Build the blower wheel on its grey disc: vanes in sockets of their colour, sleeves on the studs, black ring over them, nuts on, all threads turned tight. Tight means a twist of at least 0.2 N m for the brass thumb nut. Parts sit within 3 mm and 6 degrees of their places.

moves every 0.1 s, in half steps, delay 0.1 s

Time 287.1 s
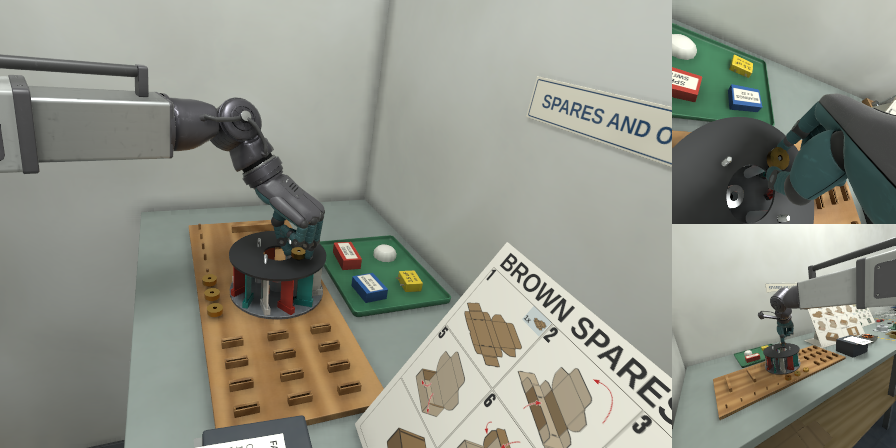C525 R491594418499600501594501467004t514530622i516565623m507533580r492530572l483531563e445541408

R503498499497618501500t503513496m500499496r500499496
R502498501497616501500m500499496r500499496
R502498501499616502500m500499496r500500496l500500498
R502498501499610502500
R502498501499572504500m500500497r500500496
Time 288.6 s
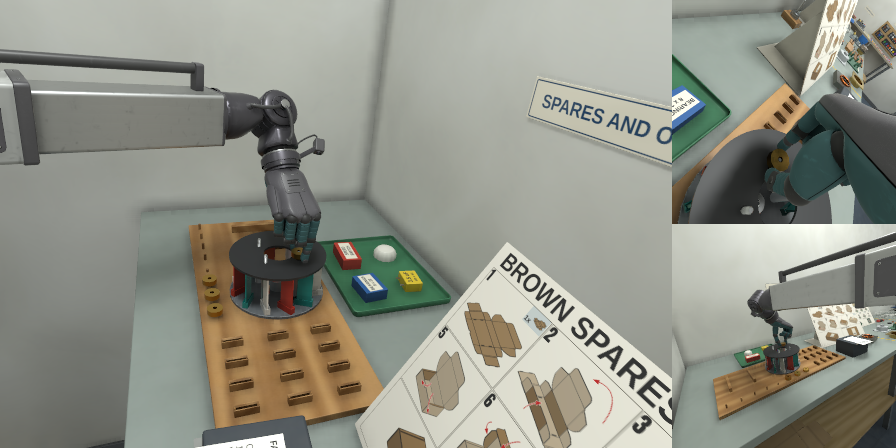C525 R491594418498600500557501418007t515528622i516566623m507532571r492529566l484530556e454541423

R501500498501386498500t499496500i499504500
R500502500503386499500i500502500
R501500498503386499500i500501500m500501503r500500503l500500502
R503500499503386499500t501503500i500496500m499504515r499503512l499502514
R503500499502386501500t501506500i500495500
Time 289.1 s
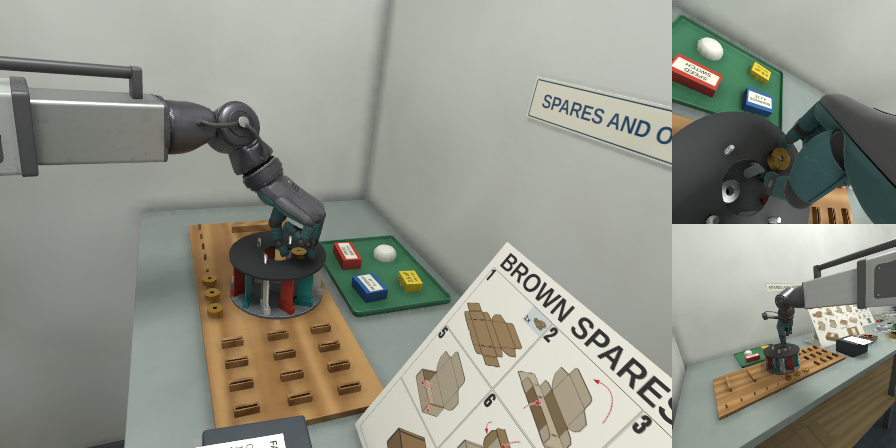C525 R491594418498600498600502507012t514524622i515569623m507533572r492528567l484530557e444541399

R503500499504386501500l499502510
R503498499504386501500t500505500i499500500
R502498501504384501500t500501500i500498500
R502498501504384501500t500505498i501492499m500500499r500499498
R504498501504400501500t501510497i502487498m501498496r500499496l501499497
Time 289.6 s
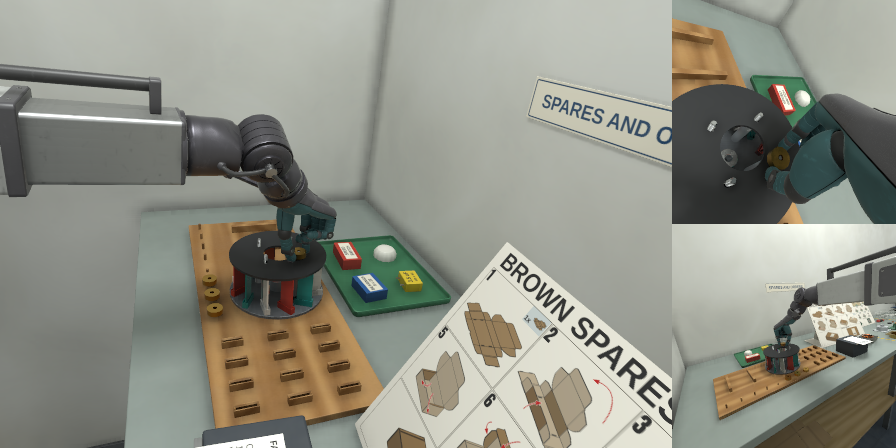C525 R491594418500600498555502584008t515529622i515567623m506536586r491532578l482532570e459541382

R504498501503476503500t500513496i502484497l501499496
R502500501503560503500t500514495i502486497m500498496r500499496l502499496
R499500497501604503500t500516495m500498496r500499496l502500496
R501500498500614500500t501515495m500499496r500499496l501500496
R501500498500616500500t503515495m500499496r500499496l501499496
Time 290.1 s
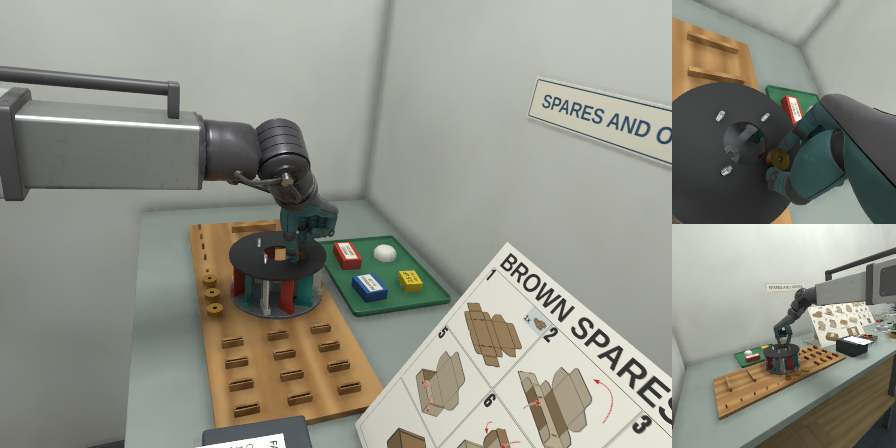C525 R491594418499600500536501593005t514529622i516564622m507534582r491530575l483531565e460542382

R500498500501616498500t503514496i502486497m500499496r500499496l500499496
R502498501501616498500m500499496r500499496l500500497
R502498501498616499500m500499496r500499496l500500498
R501500498498616499500t503515495m500499496r500499496l500501498
R501500498498616499500m500500496r500500496
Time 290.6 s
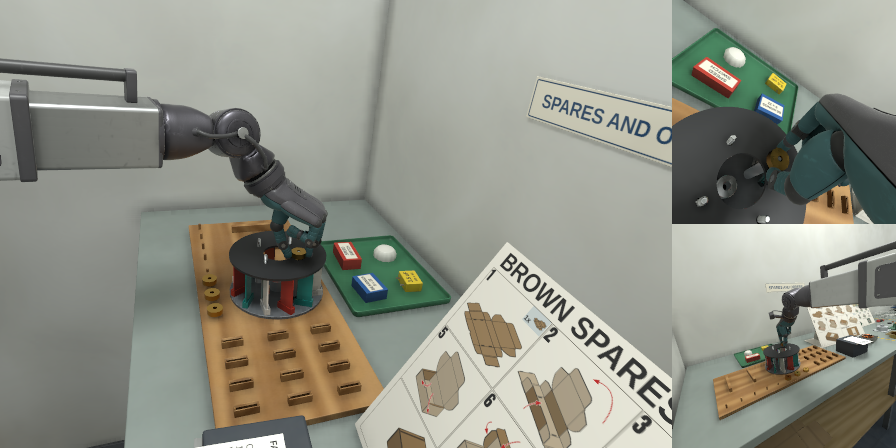C525 R491594418498600500600502507004t514529622i516564623m507532575r492529568l483530559e444541398

R502498501498616499500
R502498501497616501500
R502498501497616501500t503515495i501487497m500500498r500500497
R500498500497616501500
R502498501497616501500
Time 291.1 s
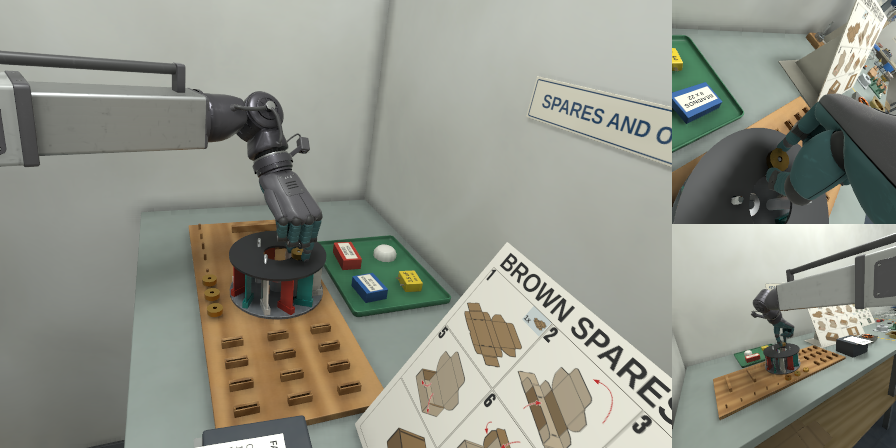C525 R491594417500600501558501418004t514529622i516564622m507532571r492529565l483531557e453542422

R502498501499600504500t503511497i501491498
R502498501499526504500t501504499i500497499r500500499
R502498501499442502500t500499500i500499500m500500501r500500501
R500498500499396502500i500499500
R500500500499386502500t500499500i500499500
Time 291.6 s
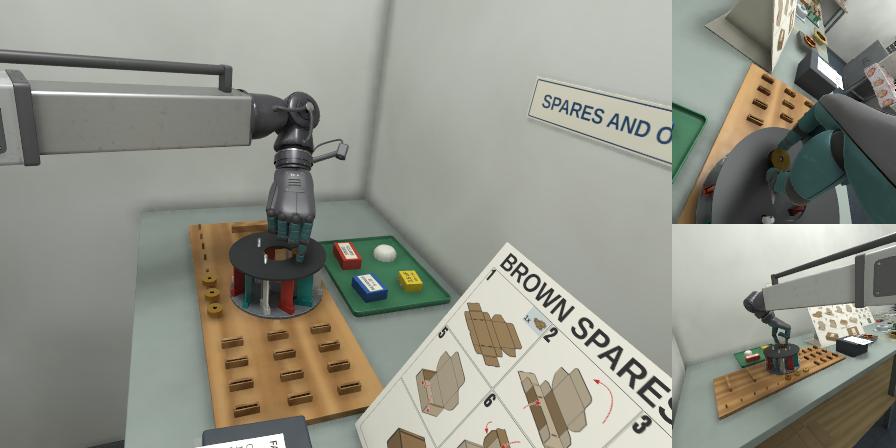C525 R491594418499600500511500401005t514529622i515566623m507532570r492528565l483531557e463542428

R501500498500386500500t500499500i500499500
R501500498501386498500t500497500i500502500r500500499
R502500501501384498500t500495500i500506500m500500503r500500503l500500503
R502502501502384501500t501496500i500506500m500499507r500500505l500500504
R503500499502386501500t501499500i500503500m500502510r499502508l500500509
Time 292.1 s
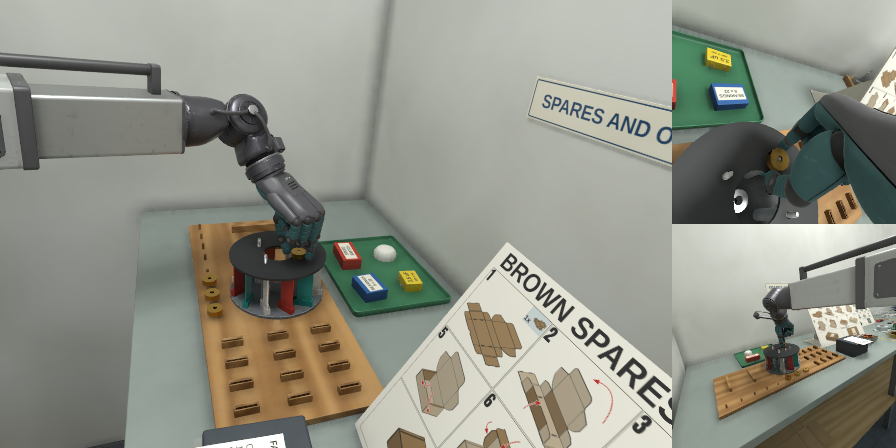C525 R491594418499600499594501467010t514525622i515568623m507532571r492528566l483531558e445541409

R503500499503386499500t501504500i500495500m499504513r499503509l499501511
R503500499504386500500t500507500i500493500
R503500499504386501500t500506500
R504498500504386501500t500506500i499500500r500500501l500501502
R504498501504384501500t500502500i500501500
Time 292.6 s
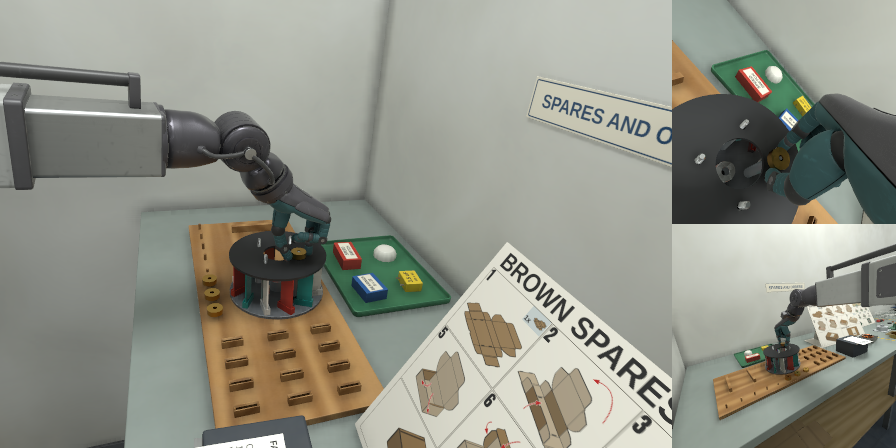C525 R491595418499600498577502563008t515528622i515567623m506536586r491531578l482532569e451541387

R502498501504384501500t500505498i501493499m500500499r500500499
R502498501504398501500t501510496i502488498m501499496r500499496l501499497
R504500501503476503500t501514495i502484497m501498496l502499496
R504500501501560503500m500498496r500499496
R500500500501604503500i502487497m500498496r500499496l502500496
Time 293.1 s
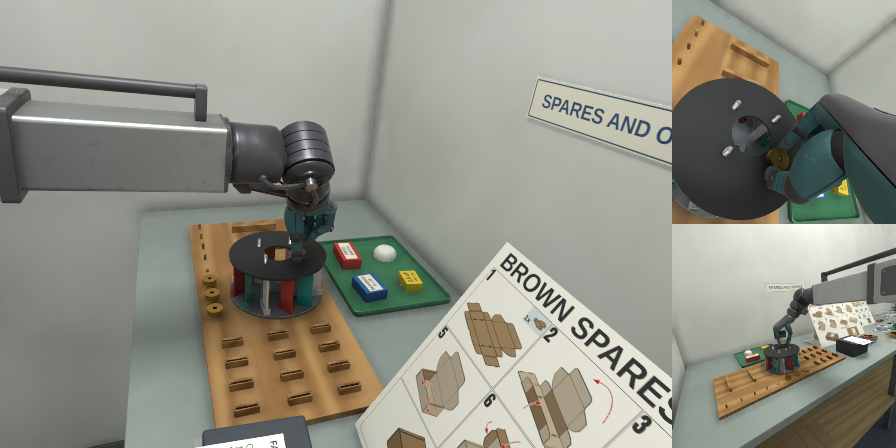C525 R491594418500600500510500599005t516529622i516565623m507535584r491531576l482531567e469542381

R501500498500614500500m500498496r500499496l501499496
R503500499500616500500t502514495m500499496r500499496l501499496
R502498501500616500500t502513496m500499496r500499496l501499496
R502498501501614498500m500499496r500499496l501500497
R502500501499616497500m500499496r500499496l501500497
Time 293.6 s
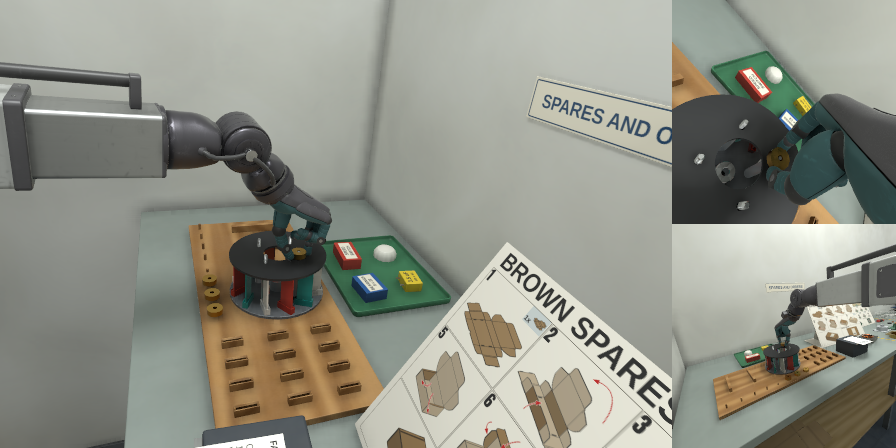C525 R491594418498600500589502546004t514530622i516565623m507533578r492529571l483530561e448541389

R503500499498616499500t503513496m500499496r500499496
R503498499498616499500
R503498499497616501500m500500497r500500496l500501499
R502498501497618501500
R502500501497618501500
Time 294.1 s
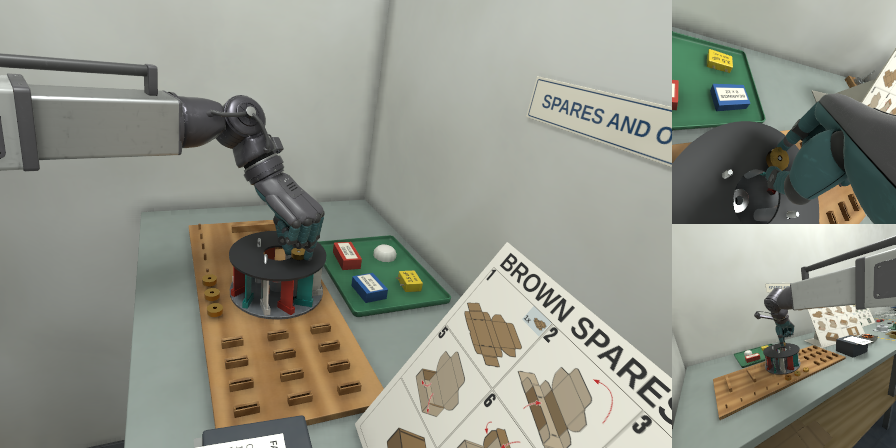C525 R491594418499600501586501449003t515530622i516565623m507531572r492528567l484530557e446542413

R502500501497618501500m500501498r500501497
R502498501499616504500
R502498501499608504500
R502498501499570504500
R502498501499528504500
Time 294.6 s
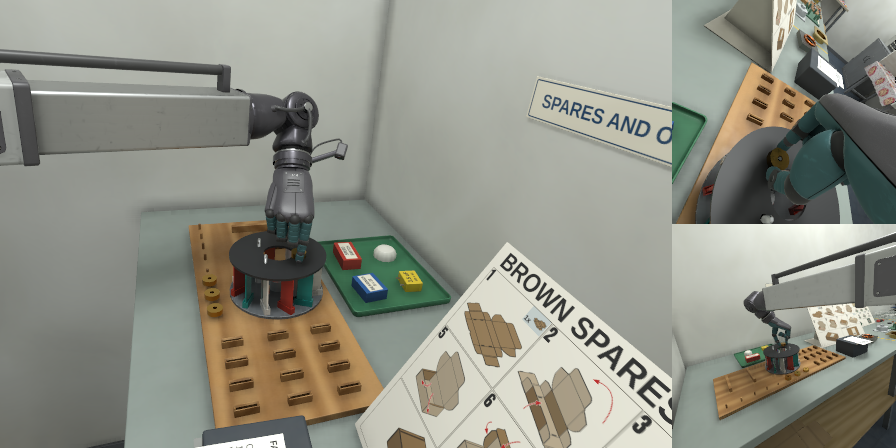C525 R491594418500600501502501400004t515530622i516565623m507533570r492529564l483531556e467542430

hold
R503498499499502502500
Rt504514496
R503498499500494500500t503510497i501490498r500500499
R503498499500454500500t501503499i500497499l500500501
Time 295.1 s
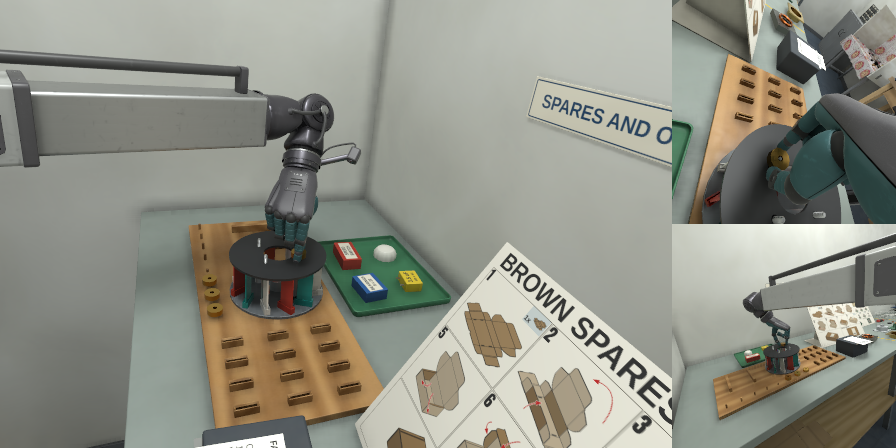C525 R491594418499600500489500401004t514530622i516565623m507533570r492529564l483531556e471542430

R501500498500412500500t500499500i500501500r499500500l500500499
R501500498500390500500r499500500l501500500
R500500500500386500500t499500500r500500499l501500500
R501500498501386498500t499500500i500501500r501500500
R501500498501386498500t499497499i500503500
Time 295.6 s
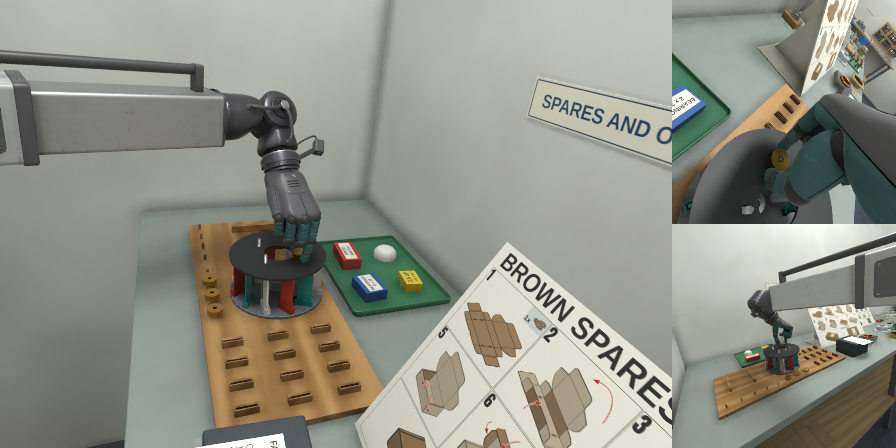C525 R491594418498600499557501418007t515528622i516567623m507533570r492529564l483531556e454542423

R501500498503386499500i500504500
R500500500502386501500t500497499i500502500
R501500498503384499500t500498500m500502505r499501504l499500502
R503500499503386499500t501501500i499501500m499504517r499503513l499501515
R503498499504386500500t500504501i499498500
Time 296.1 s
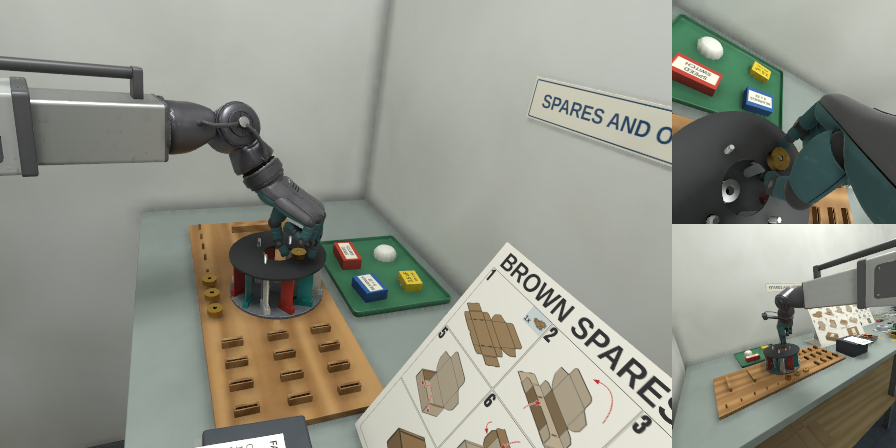C525 R491595418498600498600502507012t514524621i516570623m507533571r493529566l483531556e444542399

R503498499504386501500
R504498500504386501500t500504500m500501503
R504500501504384501500t500505500i500497500l500501501
R502500501504384501500t500505500
R502498501504400501500t500499500i500496500
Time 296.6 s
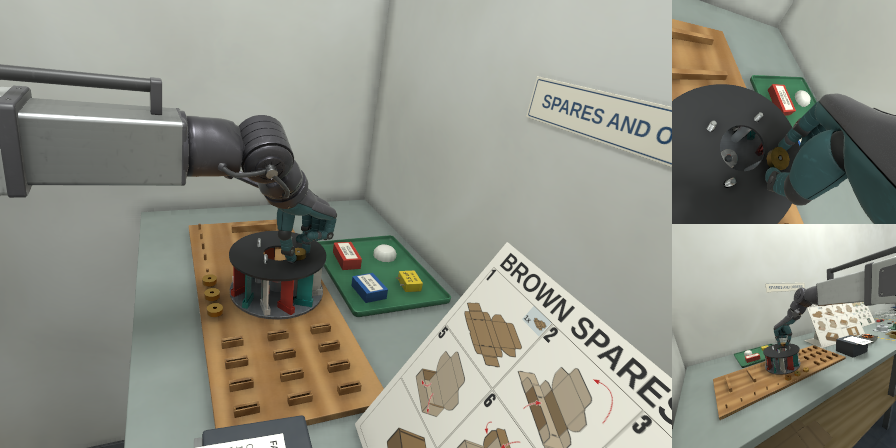C525 R491594418499600498554502584009t515528622i515568623m506536586r492532578l482532570e460542382

R504498501504476501500t500502499i500498500
R502500501501560503500t500508497i501493499m500499499r500499498l500500499
R498500499501604503500t501515495i502489498m500498496r500499496l501499496
R499498502502614501500t503515495i502487497
R499498502502616501500i502487497m501498496r500499496l502499496
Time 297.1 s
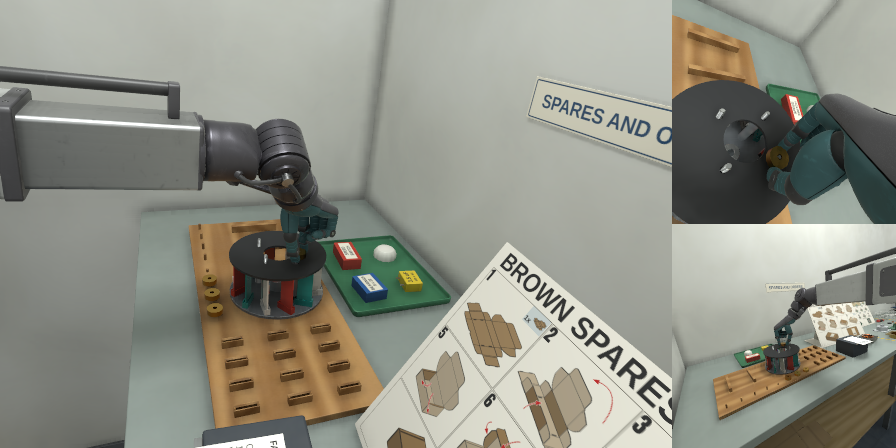C525 R491595418499600499545501589006t513530622i515566623m506535585r492531577l482532569e460542382

R499498502500616500500t504514496m501498496r500499496l502500496
R501498503500616500500m500499496r500499496l501500496
R501498503499616497500m500499496r500499496l501499496
R501498503499616497500m500499496r500499496l500499496
R504498501499618497500t505514495m500499496r500499496
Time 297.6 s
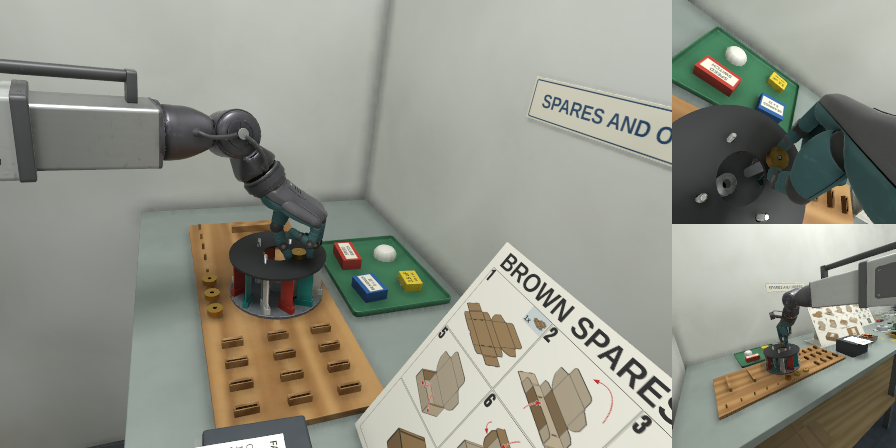C525 R491595417498600500600502508004t513530622i516565623m507533579r492530571l484531562e444542398

R504498501498618499500m500499496r500499496l500500498
R504498501498618499500m500499496r500499496l501501498
R504498501497618501500
R504498501499618502500m500500497r500500497l500501499
R504498501499618502500
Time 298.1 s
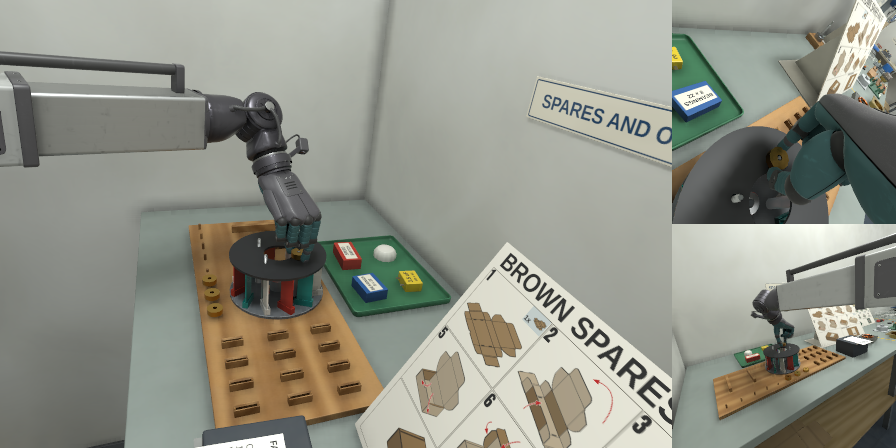C525 R491595417499600500566501425003t513530622i516565623m507532573r492528566l484531558e453542422

R504498501497602501500t504511497i500491498
R504498500497524501500t501504499i500497499m500500501r499500500
R504498500499442502500t500499500i501500500r500500501
R501498498499398502500i501500500
R501500498500388500500t500499500
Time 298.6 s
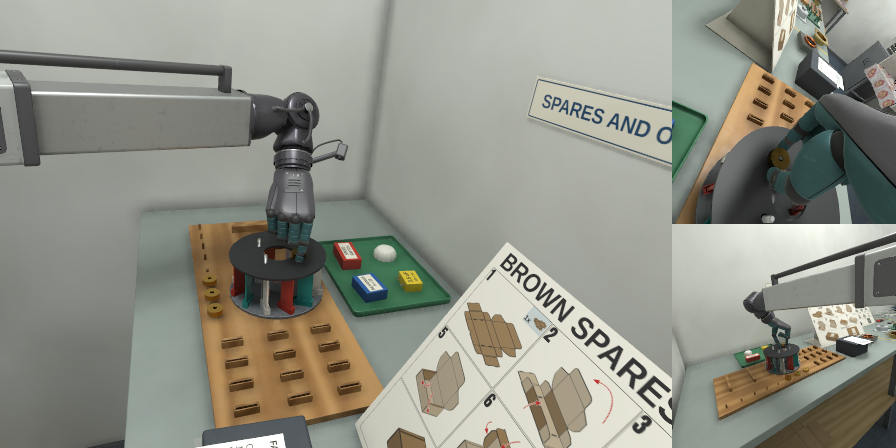C525 R491595418499600500520500402005t514529622i515566622m507532572r492528565l483531557e463542428

R501500498500386500500i500501500
R501500498501384498500t500497500i500503500
R503500499503384499500
R500500500503386499500i500501500
R503500499503386499500t500498500i499501500m500502505r500500504l500500505
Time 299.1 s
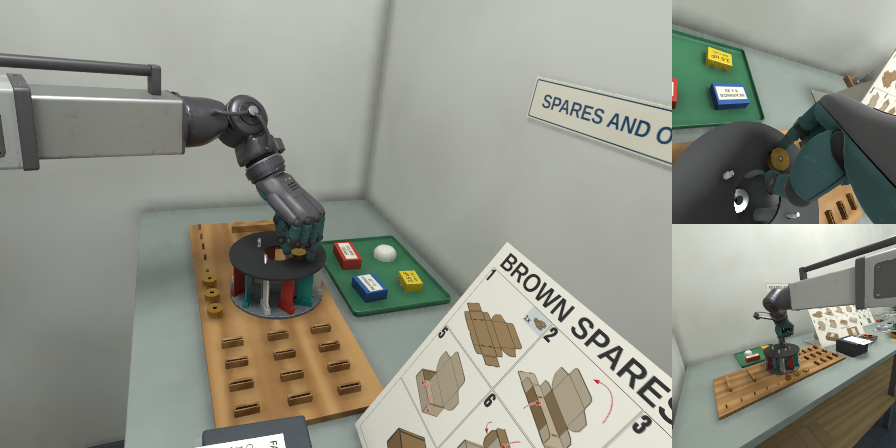C525 R491595418499600499590501457009t514526622i516569623m507532572r492529566l483531557e445542409

R503500499503386499500t501503500i499503500m499504514r499503512l499501514
R503500499502386501500t501506500i499499500
R503500499504386501500i499499500
R504498500504386501500t501505500i500498500
R504498501504386501500t501500500i500498500
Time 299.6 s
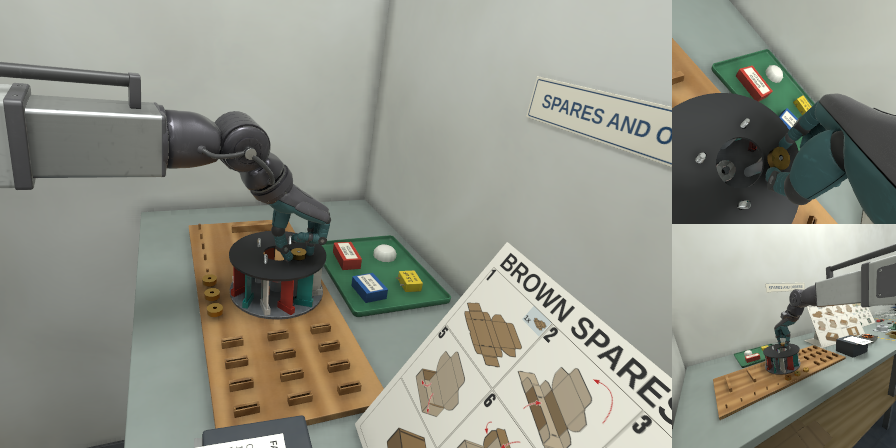C525 R491595418499600498577502564008t515529622i515570623m506536586r491531578l482532570e451542387

R504498501504384501500i500498500
R504498501503400503500i500498500
R504498501503476503500i500497500
R502500501503560503500
R498500499501604503500i500497500
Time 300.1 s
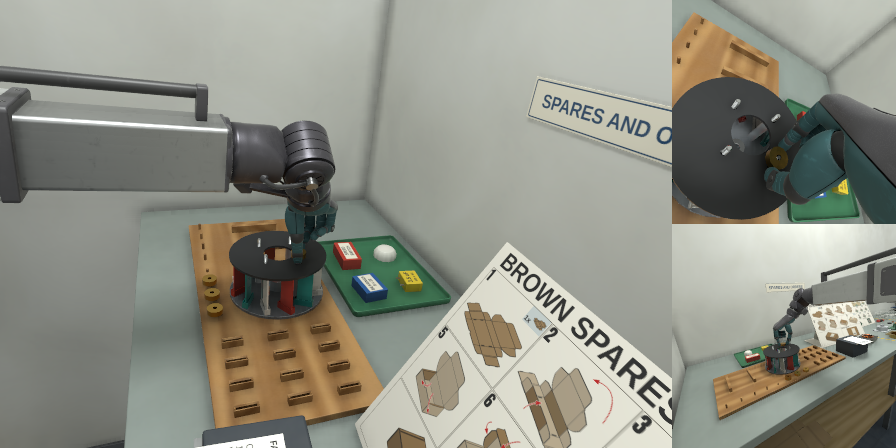C525 R492594418500600499511501599008t516528622i515567623m506536586r491532578l482532570e469542381

R497500501502614501500t500504499i500498500
R500500500500616500500t501509498i501493499m500500498r500499498l501500499
R502500501500616500500t501513496i502488498m501498496r500499496l501499496
R502498501501616498500t502513496i502485497m501498496l502499496
R502498501501616498500t502515496i502485497m500498496r500499496l502499496
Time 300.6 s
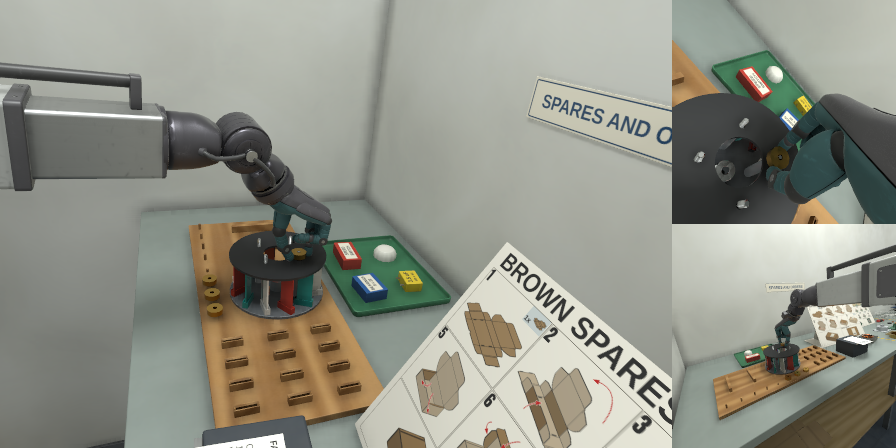C525 R491595418498600499588502547006t515530622i515566623m506535584r492531577l482532569e448542389

R502500501498616499500t503515495m500498496r500499496l502500496
R502498501498618499500m500499496r500499496l501499496
R502498501498618499500m500499496r500499496l501499496
R502498501498618499500i502487497m500499496r500499496l500499496
R504498501498616499500t504516495m500499496r500499496
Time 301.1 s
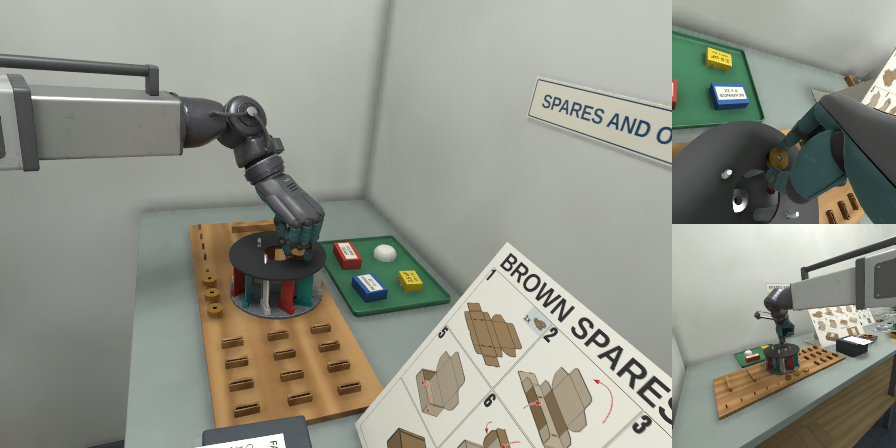C525 R491595417499600500586501448004t514529622i516564623m507533578r492530571l484530562e447542413

R503500503497616501500m500499496r500499496
R504500501499616502500t505516495m500500496r500499496l500501499
R504498501499610502500
R504498500499572502500
R504498500499530502500m500500497r500500497l501501499
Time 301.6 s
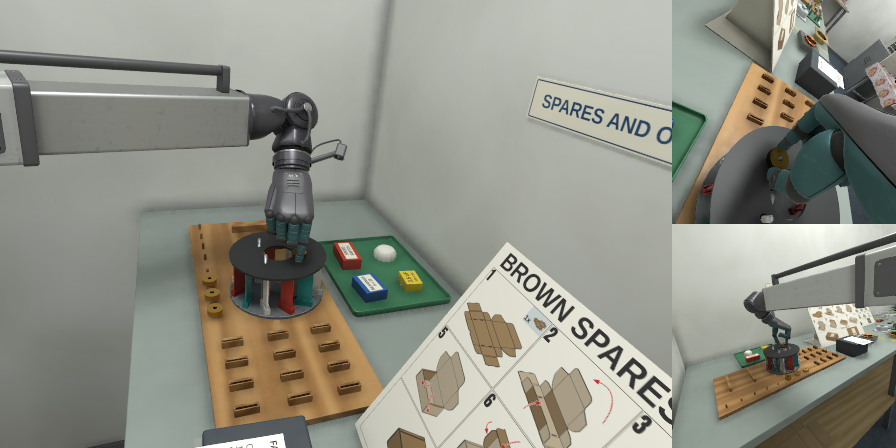C525 R491595418500600501502501400004t513530622i516565623m507532572r492528567l483530558e467542430

R503498499
R503498499499502502500
R503498499499494502500t504511497i501489498
R503498499499458502500t501504499i500496499m500500501r499500500
R503500499500418500500t499500500i500501500r500500501l500500501
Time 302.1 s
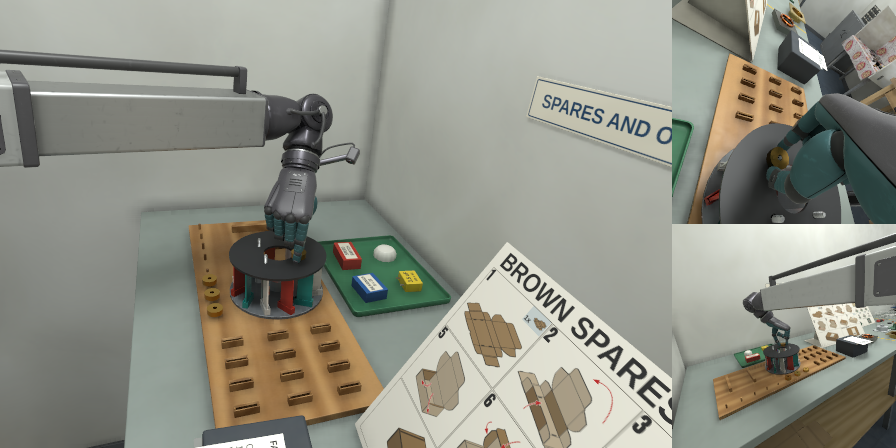C525 R491595418499600500491500400004t514530622i516566623m507532570r492528565l484531556e471542430

R503500499500396500500t499499500
R501500498500390500500
R501500498501388498500t499499499i500501500
R501500498501388498500t499498499i500503500
R501500498503390499500t500496499i500504500
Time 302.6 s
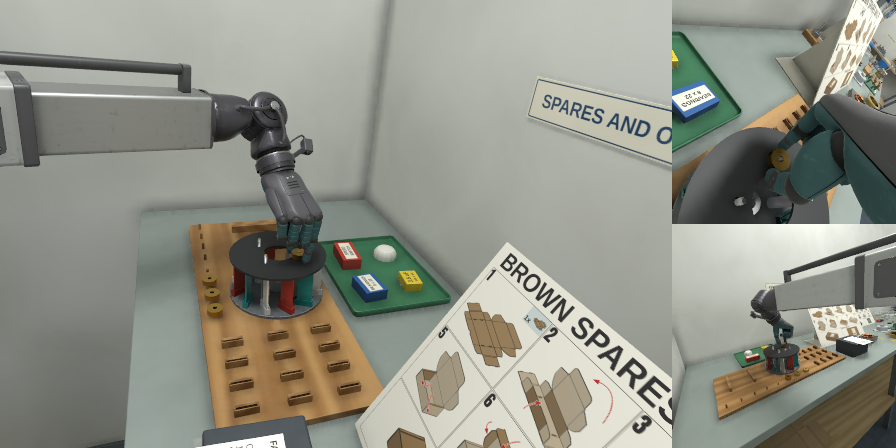C525 R491595418498600499571501429007t514528622i516567623m507532571r492528566l483531557e451542419

R501500498503390499500t501501500i500497500m499504516r499503512l499501514
R501500498503390499500t501500500i500493499
R502500501503390499500
R502500501502390501500t501502500i500498500
R503498499504392501500t501507499i501494499m500500499r500500498l500501500
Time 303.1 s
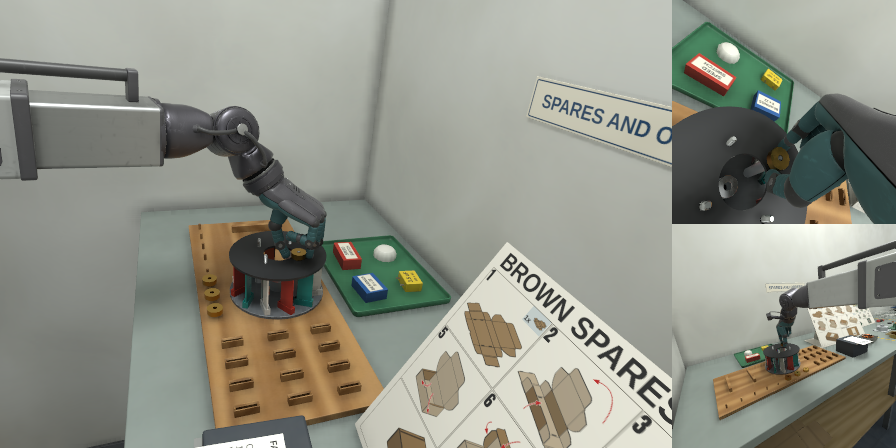C525 R491595418499600498599501512009t514526622i515566623m506535585r491531577l482532569e445542396

R503498499504390501500t502511497i502488498m501498496r500499496l501499497
R502498501504404501500t501512496i502485497l502499496
R502498501504476501500m501498496r500499496l502499496
R502500501504558501500t500512497i502485497m500498496r500499496l502500496
R500500500502602501500t500513496i502486497m500499496r500499496l501499496
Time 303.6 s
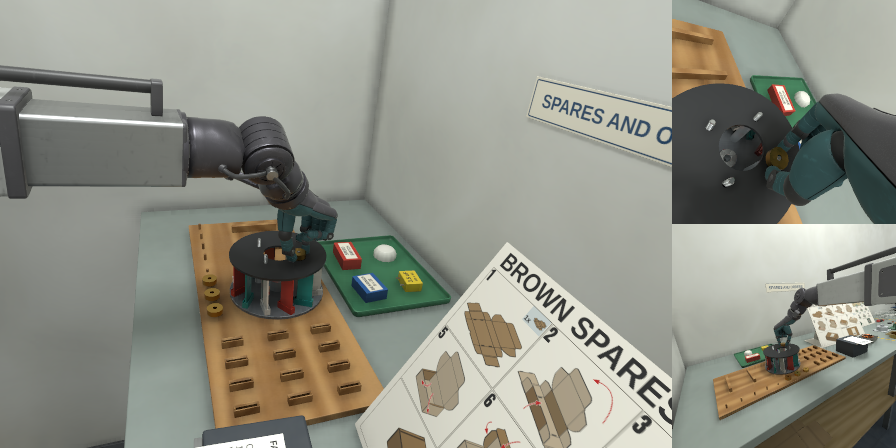C525 R492595418500600499557501582005t516529621i515564623m507534582r492530575l483531566e456542383

R500498500500610500500m500499496r500499496l501499496
R500500500500612500500t502513496m500499496r500499496l500499496
R500500500500612500500t503513496m500499496r500499496
R500498500500614500500m500499496r500499496
R500498500498612499500m500499496r500499496l500501499
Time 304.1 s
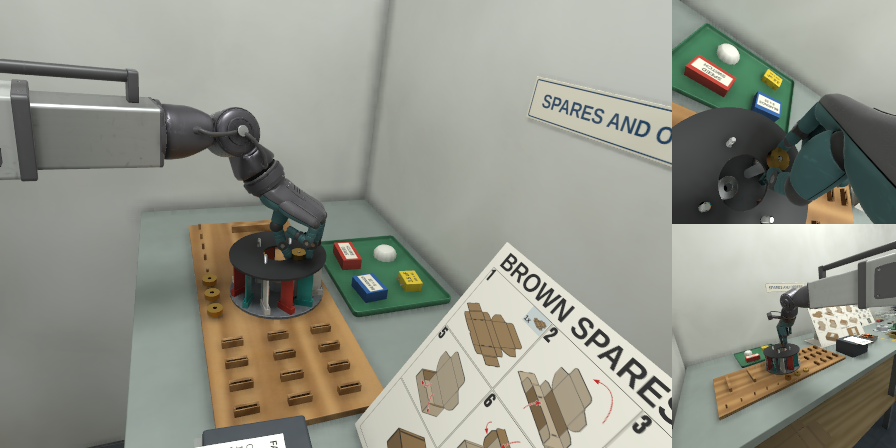C525 R491595418498600500600502502004t514529621i515564622m507532576r492529569l484530560e444542399

R502498501498612499500
R502498501498614499500i502487497m500500497r500500497l500501499
R502500501497614501500
R501500503497612501500
R501498503499612502500m500501499r500501497l501500500
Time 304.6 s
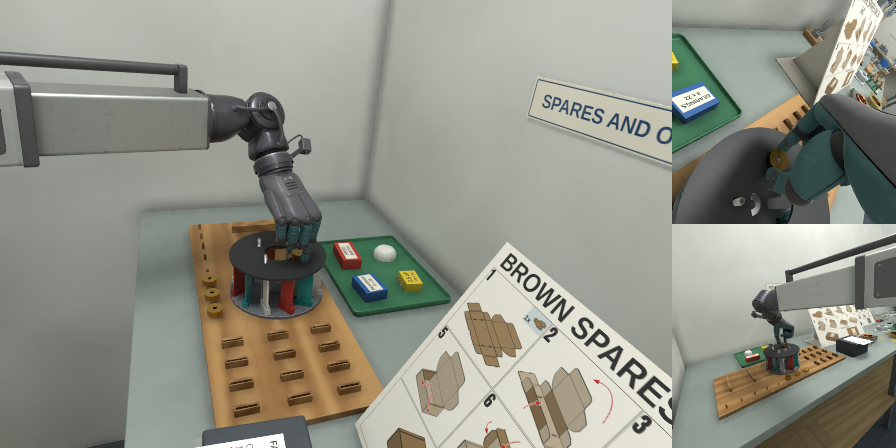C525 R491595417500600501564501423004t514529622i516564622m507532571r492528566l483531557e454542422

R502498501499598502500t502511497i501491498r500500498
R502498501499524504500t501504499i500497499m500499500r500500499l500500501
R502498501499444502500t501500500i500501500m500499501r500500501l500500501
R500500500500400500500t501499500
R502500501500392500500t500499500
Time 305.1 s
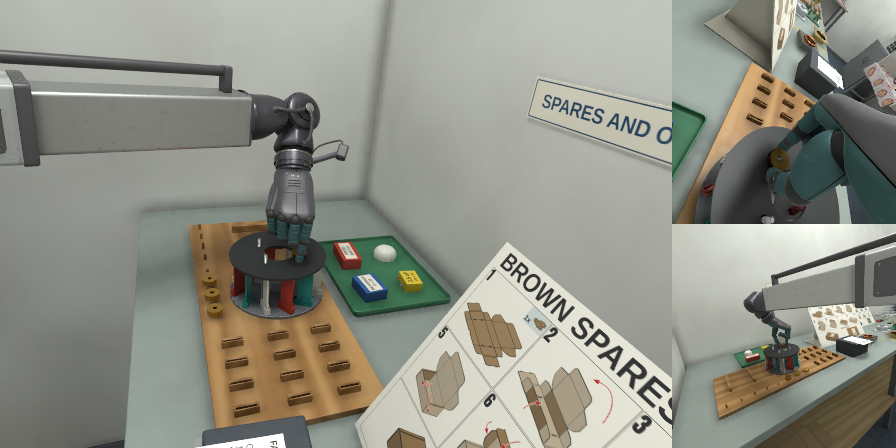C525 R491595418499600500519501402005t515528622i515565623m507532571r492528565l483531557e463542428

R502500501500390500500t499499500i501500500
R503500499500388500500t499497500i500502500
R501500498501388498500t500495500i500506500m500501503r500500503l500500502
R500500500503388499500t500502500i499500500m499505516r499503512l499502513
R503500499503390499500t501506500i499500500
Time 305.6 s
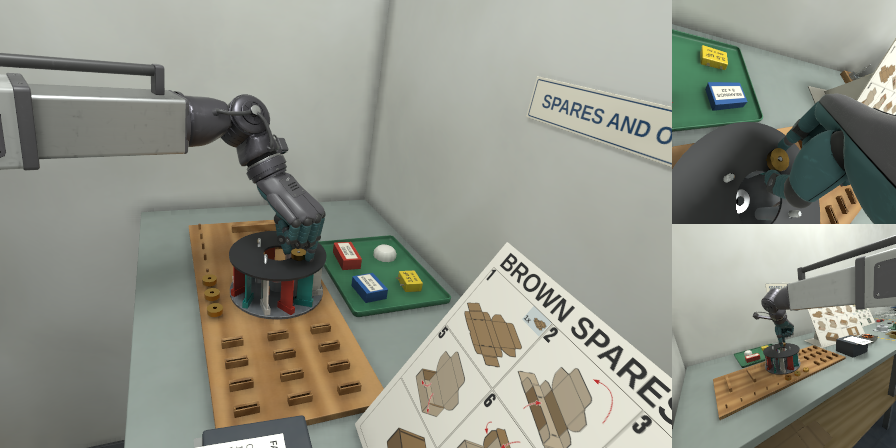C525 R491595418498600499588501453009t514526622i516567623m507532571r492528566l483531557e445542410

R503500499503390499500t501506500i499500500
R503500499503390499500t500505500i500502500
R503500499503390499500t500503499i501495499m501500500r500500499
R504500500502390501500t500507497i501489498m500499497r500499496l501499498
R506498500504404501500t501512496i502484497m500498496l501499496
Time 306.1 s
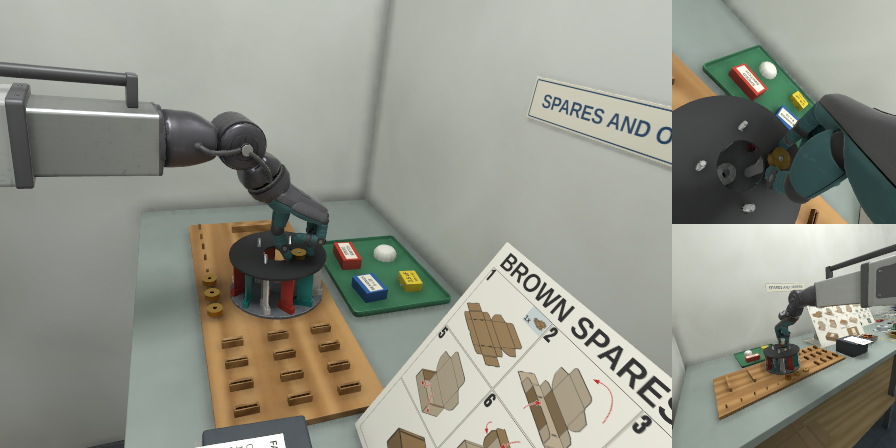C525 R491595418499600498582502557008t516530622i515568623m506536587r491531578l482533570e449542388

R504498500504476501500m500498496r500499496l502499496
R503498499504558501500t500513496i502488498m500498496r500499496l502500496
R500500500502602501500m500498496r500499496l501500496
R502500501500610500500m500499496r500499496l501499496
R503498499500610500500m500499496r500499496l500499496
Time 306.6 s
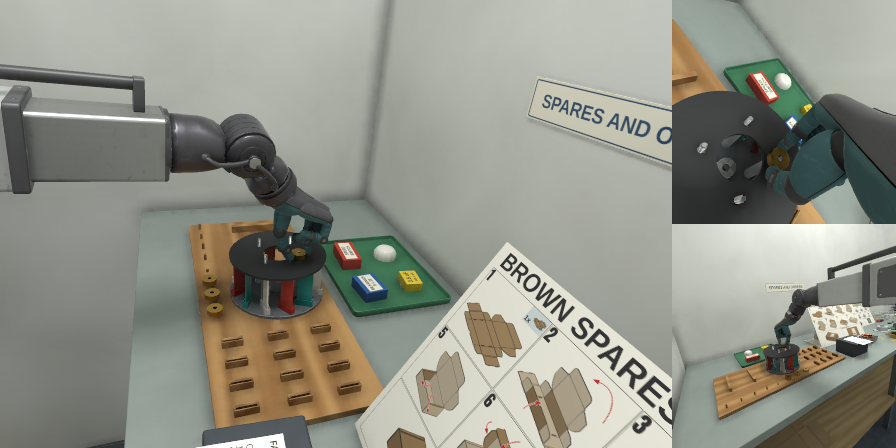C525 R491595418499600499576501565004t515530622i516565623m506534582r491530574l483531564e449542387

R503498499500612500500t502512496m500499496r500499496l500500496
R503498499500614500500m500499496r500499496
R503498499498614499500t502513496m501499496r500499496l500500498
R503498499498612499500m501499496r500500496
R502498501497612501500
